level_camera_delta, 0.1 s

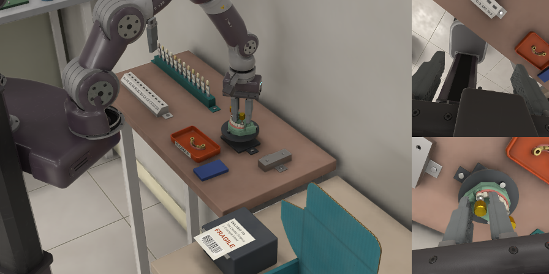R 62 960 1448, -1 100 0, -97 -1 25, 25. L -220 808 1603, 0 100 0, 86 0 -50, 94. Base. Camera 1061, -2 58 82, 100 4 0

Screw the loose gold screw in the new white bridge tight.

R500500500500440500500 L500500500 B500500500
